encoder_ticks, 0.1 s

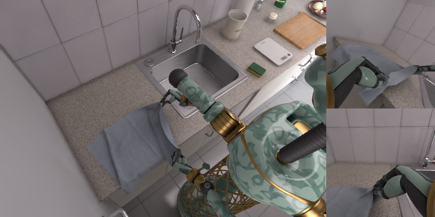R joints 137 78 -78 124 -31 96 72, 85 -506 1009, 67 -29 -68, -29 -95 12, 0, tips 12 32 105, 18 39 105, 3 39 105. L joints 39 -8 73 77 -47 14 -7, 175 -265 974, -53 -80 -29, -84 54 6, 0, tips 10 -36 104, 18 -37 104, 4 -42 106. Torso joints 831. Camera 453 -81 1867, -35 -39 -85, -80 60 5
3610,2936,1165,3454,1693,3142,2868,0,12,32,105,18,39,105,3,39,105,2491,1962,2876,2924,1517,2207,1974,0,10,-36,104,18,-37,104,4,-42,106,831

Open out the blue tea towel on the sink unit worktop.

3621,3028,1178,3403,1738,3147,2901,0,18,69,81,13,15,89,5,26,97,2481,1954,2839,2921,1505,2194,1959,0,18,-73,81,14,-15,89,5,-28,98,831
